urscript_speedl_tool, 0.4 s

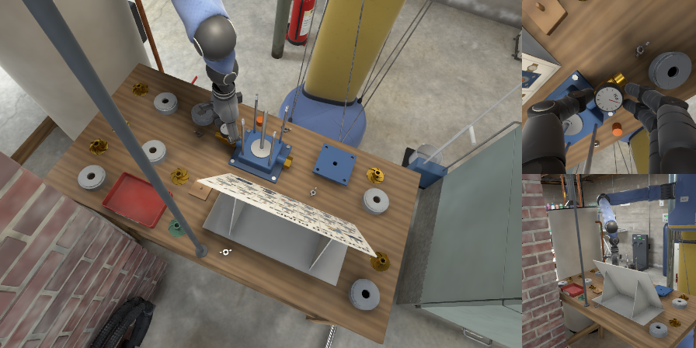R -61 818 525, 0 100 0, -40 0 92, 50, tips 0 -37 176, 15 36 178, -15 35 178. Base. Camera 900, 5 91 42, 100 -6 0

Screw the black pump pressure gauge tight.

speedl(in_tool([-0.002, -0.001, 0.000, 0.00, 0.00, -1.82]), a=5)
rq_move(171)
set_thumb([0.000, 0.000, 0.000])
set_index([0.000, 0.000, 0.000])
set_middle([0.000, 0.000, 0.000])
set_base([0.000, 0.000, 0.000])
